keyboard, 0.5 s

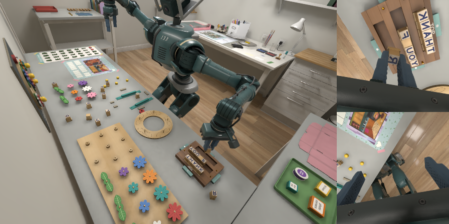R -344 316 1160, 0 100 1, 9 -1 100, 110. L 235 511 380, -1 100 0, -100 -1 -8, 17. Base. Camera 598, 9 66 74, 99 -13 0

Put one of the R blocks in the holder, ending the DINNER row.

L> d29 f13 s23 q30 x7
